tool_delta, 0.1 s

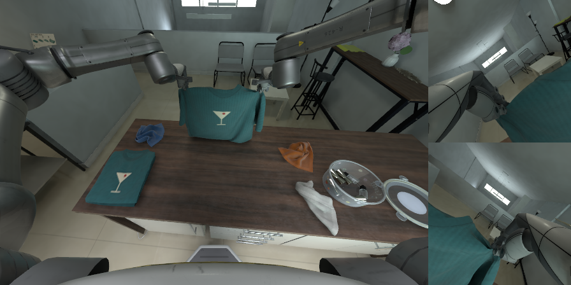R 220 342 628, 3 92 38, 8 -38 92, 0, tips 17 44 134, 27 55 136, 8 55 137, -11 51 132. L -141 341 657, 3 92 38, -7 38 -92, 0, tips 17 -41 135, 25 -53 135, 7 -53 136, -11 -51 132. Base. Head 0 49. Camera 1633, 0 75 66, 100 0 0

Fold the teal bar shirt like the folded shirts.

R500469513506500500500t506541478i491475487m498485492r500501500 L500531513494500500500t506457476i493524488m498514492r500499500 B500500500 E500500
